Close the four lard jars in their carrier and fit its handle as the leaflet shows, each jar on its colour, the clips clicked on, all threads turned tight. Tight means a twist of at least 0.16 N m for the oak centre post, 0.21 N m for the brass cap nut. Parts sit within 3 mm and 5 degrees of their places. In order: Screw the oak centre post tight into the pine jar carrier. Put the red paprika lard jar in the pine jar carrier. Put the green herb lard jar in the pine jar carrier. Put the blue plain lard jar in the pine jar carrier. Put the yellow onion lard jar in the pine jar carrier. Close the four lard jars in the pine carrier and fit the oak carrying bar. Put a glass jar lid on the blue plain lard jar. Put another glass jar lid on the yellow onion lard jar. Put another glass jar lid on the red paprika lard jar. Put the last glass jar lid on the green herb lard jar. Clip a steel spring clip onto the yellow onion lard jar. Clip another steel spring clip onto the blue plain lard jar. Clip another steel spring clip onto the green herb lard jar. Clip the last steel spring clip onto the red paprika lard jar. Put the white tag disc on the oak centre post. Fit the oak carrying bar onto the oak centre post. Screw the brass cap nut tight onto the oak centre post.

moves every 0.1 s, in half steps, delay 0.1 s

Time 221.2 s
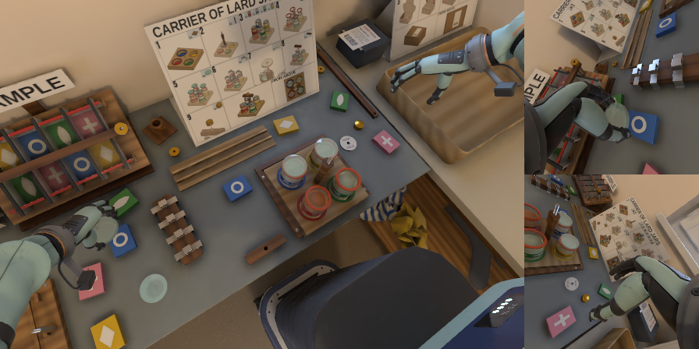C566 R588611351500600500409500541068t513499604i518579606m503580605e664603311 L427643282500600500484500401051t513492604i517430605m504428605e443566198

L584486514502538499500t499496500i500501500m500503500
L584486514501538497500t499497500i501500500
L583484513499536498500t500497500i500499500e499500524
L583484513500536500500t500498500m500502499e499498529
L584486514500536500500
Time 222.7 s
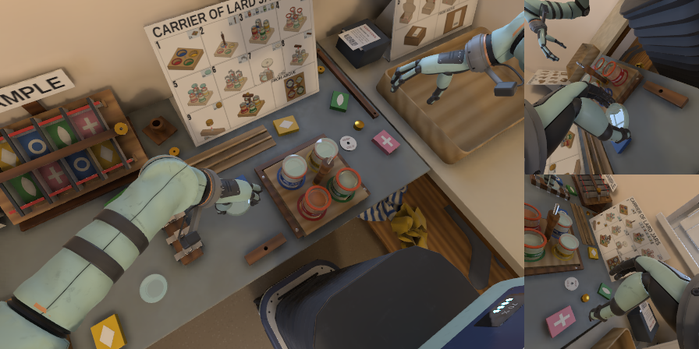C566 R588611352500600500409500541068t513499604i518579606m503580605e664603311 L495634293500600500406500465052t513493604i518430605m503427606e445569224

R501496497 L582486511500536500500t500497500i500501500
L582486511500536500500t500494500i500503500m500504499
L582484511502536499500t500492500i500504500m500505499
L582484511501536497500
L580486512500536500500t500494500i500501500m500503500
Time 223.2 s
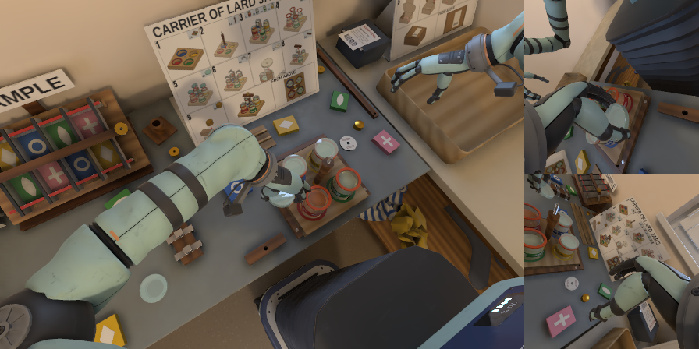C566 R588611352500600500409500541068t513499604i518579606m503580605e664603311 L518631297500600500400500500051t513493605i518431605m503428605e453572242

L576492510500534500500t500496500
L571504508502530499500t500497500i500499500
L553516505502522499500e545512543
L526526500500512500500i500501500
L506522499t500494500i500503500m501504499
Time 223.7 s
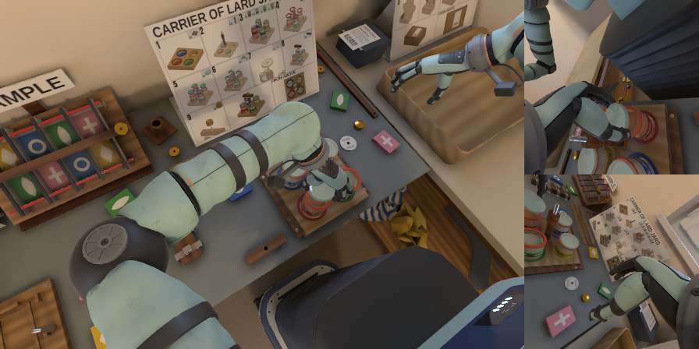C566 R588611352500600500409500541068t513499604i518579606m503580605e664603311 L538631300500600499405501530052t513493605i518430605m503427606e467574259

L498508497502500499500t500492500i500504500m501505499
L498500497
Lt500494500i500502500m500504500
Lt500495500i500501500m500503500
Lt500496500
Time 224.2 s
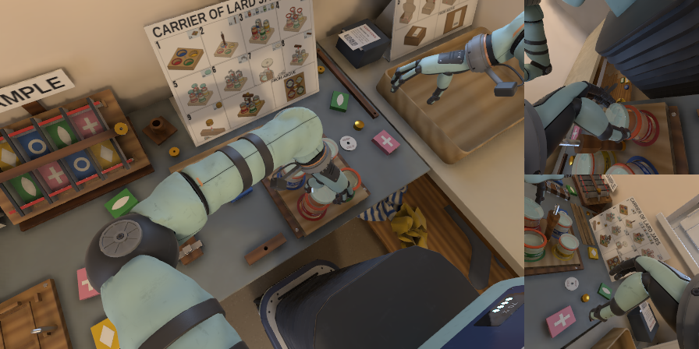C566 R588611352500600500409500541068t513499604i518579606m503580605e664603311 L539635300501600500405501532051t513493605i518431605m504428605e469577259

Li499500500
L496498498t500495500i500501500m500504499
Lt500493500i500502500
L498496497t500491499i500504499m500505499
hold
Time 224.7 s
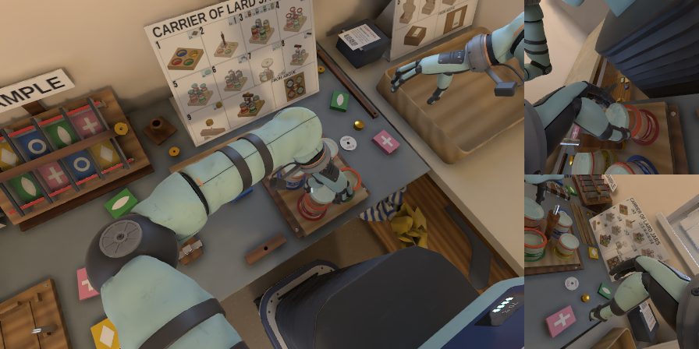C566 R588611352500600500409500541068t513499604i518579606m503580605e664603311 L539635300501600500405501532051t513493605i518431606m504428605e468577259

Li500503500
Lt500495500i500501501m500504500
L498490497504500500500t500496500m500503500
L496484493508500498500t499497500i499500500
L495488489514500496500t500498500
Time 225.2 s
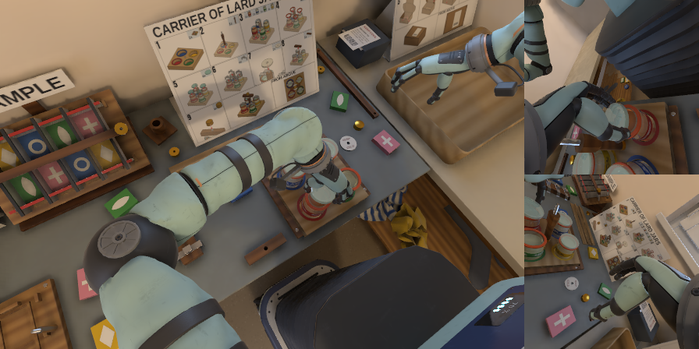C566 R588611352500600500409500541068t513499604i518579606m503580605e664603311 L538634300501600501405500532051t513492604i518430606m504427606e468576259

L496496486520500495500
L493498485522500494500
L494498487520500495500t500496500i500501500
L496502490514500496500
L499506494508500498500
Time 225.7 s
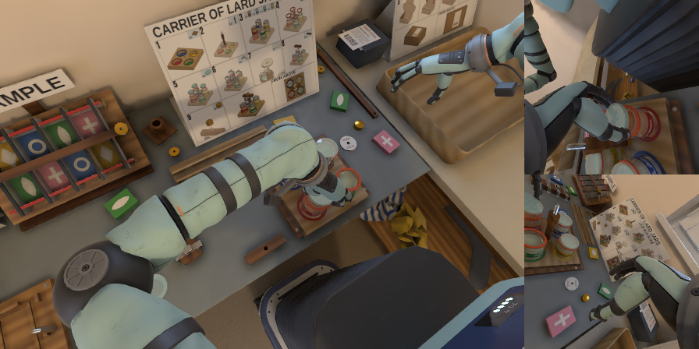C566 R588611352500600500409500541068t513499604i518579606m503580605e664603311 L537633298505598518405499531052t513493604i517430605m504428606e462578252

L500504496503500498500t499496500
L498500497
hold
hold
L499502498502500499500
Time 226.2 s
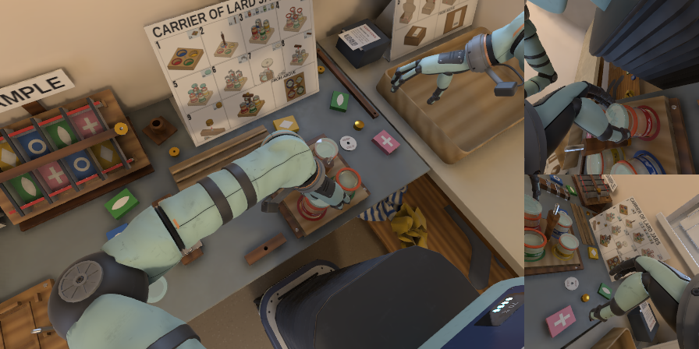C566 R588611352500600500409500541068t513499604i518579606m503580605e664603311 L537635298506597522405499531051t513493604i517430605m504428606e460580250

L499506498503500498500
L500508496503500498500
L500510496503500498500
L499514498i501500500
L499512498
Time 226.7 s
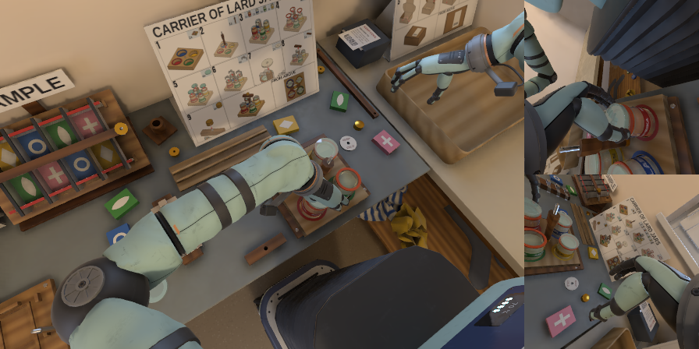C566 R588611352500600500409500541068t513499604i518579606m503580605e664603311 L537637298508597524405500532051t513493604i517430605m504428606e460583248

L501506497
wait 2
Lt500497500m500502500
Lt500499500m500501500
Lt500501500i500499500m500499500
Lt500501500i500498500m500498500
Lt500502500i500497500m500498500
L499496498t500503500i500497500m500497500
Lt500506500i500493500m500494500
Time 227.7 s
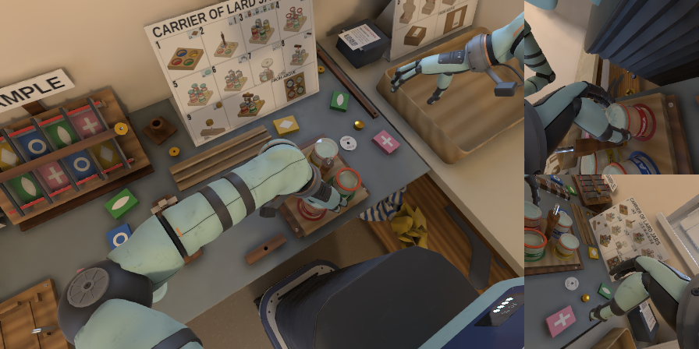C566 R588611352500600500409500541068t513499604i518579606m503580605e664603311 L537640298508597524405500531056t512495604i518428606m503426606e461584248

Li500493500
hold
hold
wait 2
L500478496t500502500i499498500m500498500
L493460493
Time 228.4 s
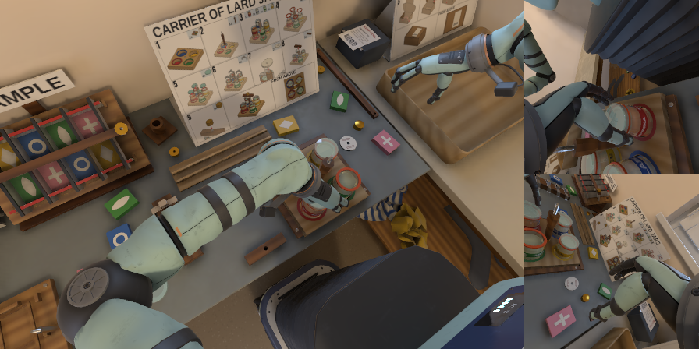C566 R588611352500600500409500541068t513499604i518579606m503580605e664603311 L537639298508597524405500531068t512501604i518421606m503420606e461584248

L467462480497494499500
L441474468493488497500
L421492459492484498500
L411508454492484498500
L409514450490484499500
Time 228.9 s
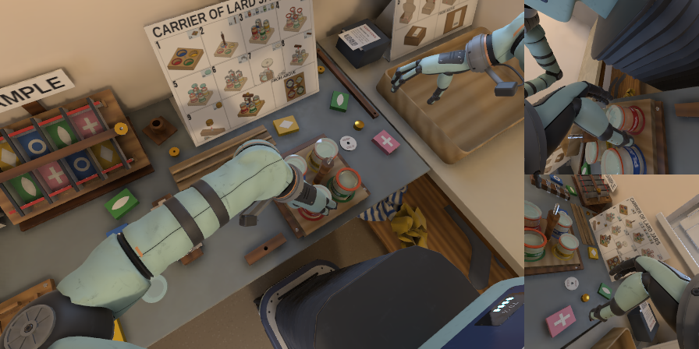C566 R588611352500600500409500541068t513499604i518579606m503580605e664603311 L525632292507597521403502524071t512503604i517419606m503418606e452578238

L409516450490482499500
L410518452491482501500e475480421
L411516454491484501500
L411516454491484501500
L408516453491482501500
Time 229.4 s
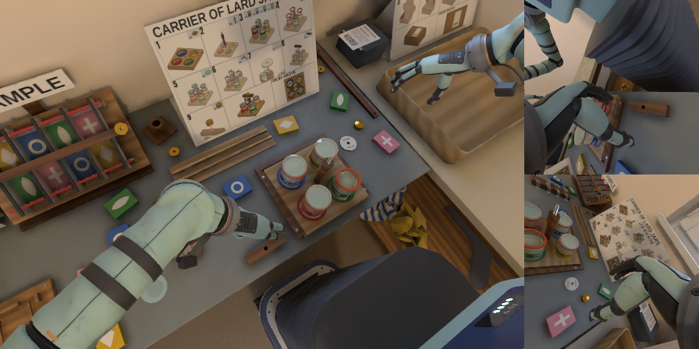C566 R588611351500600500409500541068t513499604i518579606m503580605e664603311 L500637279505599514400504507072t512503604i517419606m503418606e444574215

L408516453491482501500
L410516452492482502500
L411514454492482502500
L411514454492484502500
L412516453492484502500e502482468
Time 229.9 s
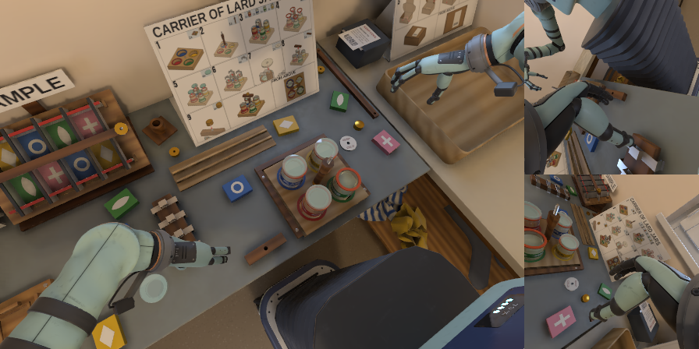C566 R588611351500600500409500541068t513499604i518579606m503580605e664603311 L474642266503600508401504489072t512503604i517419606m503418606e443570197

L412516453490482504500e501482476
L418522459492484502500
L431530465494486501500
L460532477495492503500
L487530489
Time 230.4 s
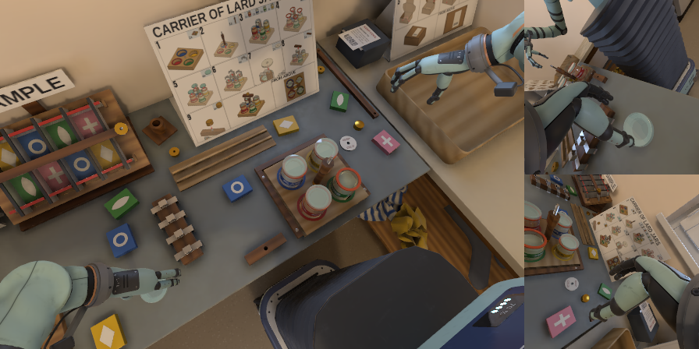C566 R588611351500600500409500541068t513499604i518579606m503580605e664603312 L451649254501600501403502474072t512503604i517419606m503418606e443568191

L499518498
L502504499
hold
hold
hold
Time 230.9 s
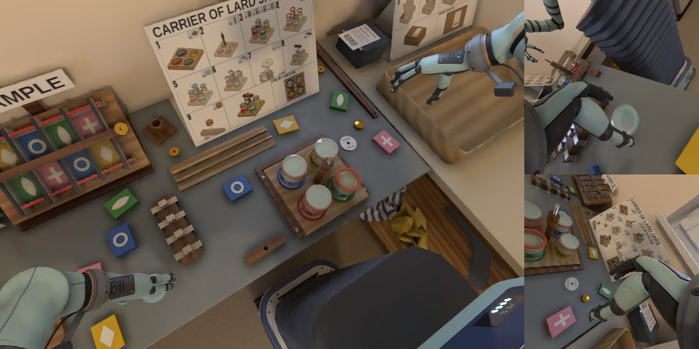C566 R588611351500600500409500541068t513499604i518579606m503580605e664603312 L449653253500600500404500473072t512503604i517419606m503418606e444570191

hold
L503498501
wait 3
L502502499500498500500
L502510499
L502514499
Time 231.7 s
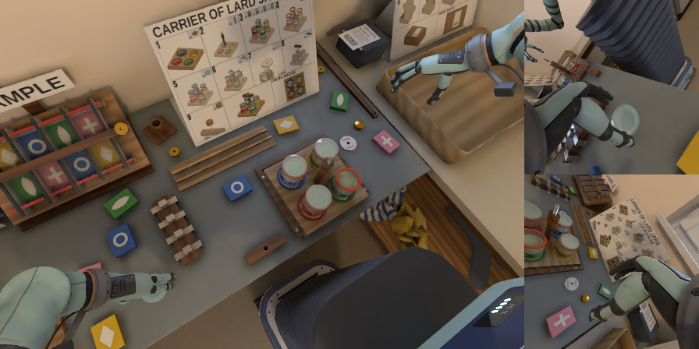C566 R588611351500600500409500541068t513499604i518579606m503580605e664603312 L449654253500600500404500473072t512503604i517419606m503418606e444571192

L500514500
L500516500
L502516499
L502508499
hold
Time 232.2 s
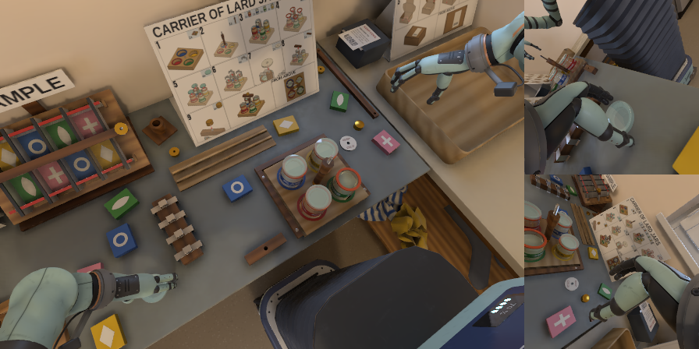C566 R588611351500600500409500541068t513499604i518579606m503580605e664603312 L449659253500600500404500472072t512503604i517419606m503418606e444574193

hold
Lt500497500i500502500m500502500
Lt500495500i500507500m500508500
Lt500495500i500510500m500510500
Lt500495500i500504500m500505500
Lt500495500i500503500m500504500
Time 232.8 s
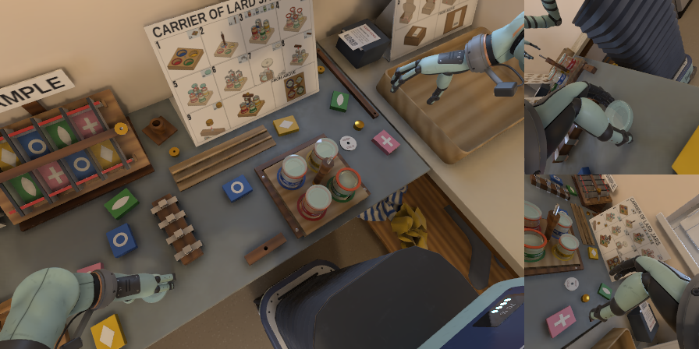C566 R588611351500600500409500541068t513499604i518579606m503580605e664603312 L449659253500600500404500472059t513498604i517427606m503426606e444575193

Lt500499500i500499500m500501500
Lt501487500i500509500m500505499
Lt502469495i500520497m500511498
L502494499t504455487i500529493m500517496
L502478499t503461490i499525495m500514497
L507458500t502467492i499522496
L529444513t501475496i499516498m501510499
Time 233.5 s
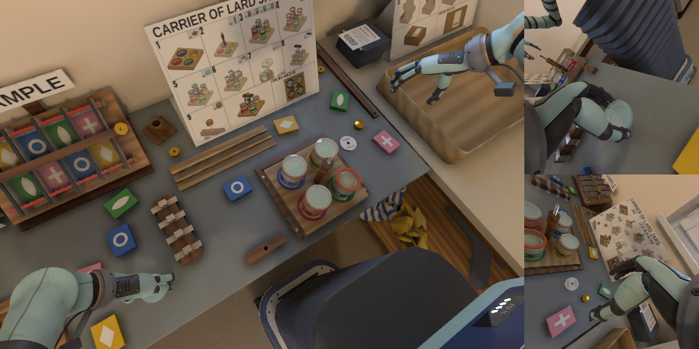C566 R588611351500600500409500541068t513499604i518579606m503580605e664603312 L449658253500600500404500472050t513493605i518430605m503429605e444573192

L552438527t500483498i500511499m501507499
L570446537502502499500t500487499i499507499m501505499e497476514
L584458545t500490500i499505500
L589462546t500493500i499504500m500504500
L588462547500502500500t500494500i500503500m500503500
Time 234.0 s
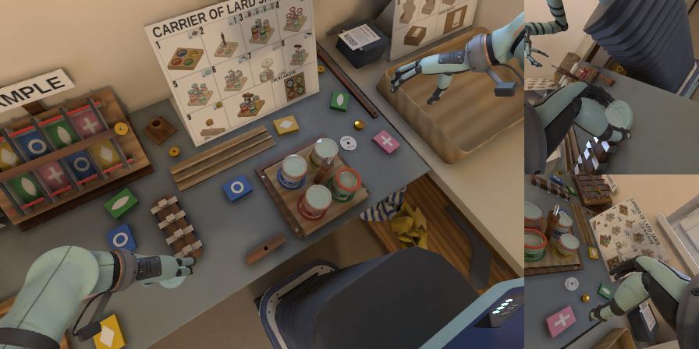C566 R588611351500600500409500541068t513499604i518579606m503580605e664603311 L464644261500600500404500473052t512494605i518430605m503429605e443566194

L588460547t500491500i500504500
L588460544501502497500t501486499i500507499m501505499
L588462544501502497500t501482498i500510499m501507499
L588462544502502499500e503498566
L588462544t501486499i499508500m500506499
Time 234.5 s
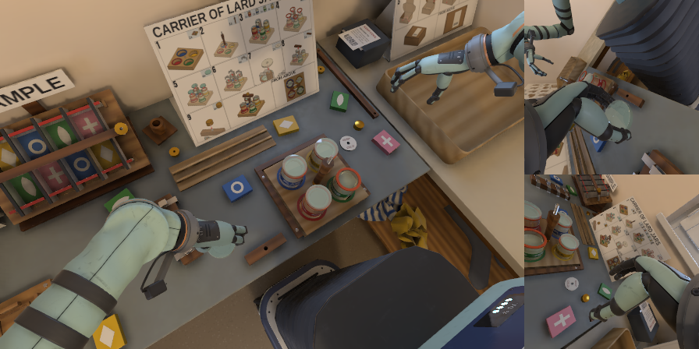C566 R588611351500600500409500541068t513499604i518579606m503580605e664603311 L488634275500600500403500475052t513494605i518430605m504429605e442568207

L587462546502502499500t500489500i499506500m500505500
L587462546t500492500i499505500m500504500
L587462546t500494500i500504500
L588462544500502500500t500491500i500505500
L588462544t500488500i500506500m500505499
